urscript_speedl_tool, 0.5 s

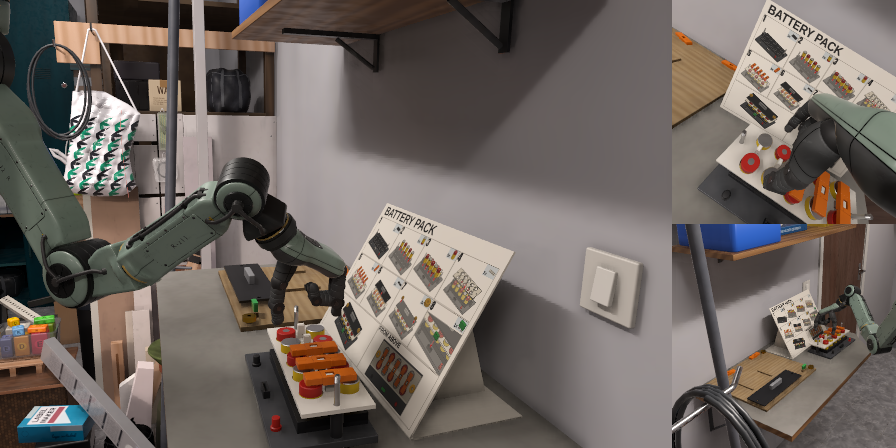R -40 330 859, -7 98 18, 92 0 39, 57, tips 19 4 149, 19 108 150, 8 52 89, -13 48 79. Base. Camera 453, 0 20 98, 100 -2 0

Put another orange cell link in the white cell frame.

speedl(in_tool([0.226, 0.055, 0.052, 0.06, -0.25, -0.49]), a=5)
rq_move(127)
set_thumb([0.000, 0.000, 0.000])
set_index([0.000, 0.000, 0.000])
set_middle([0.000, 0.000, 0.000])
set_ring([0.000, 0.000, 0.000])
set_base([0.000, 0.000, 0.000])
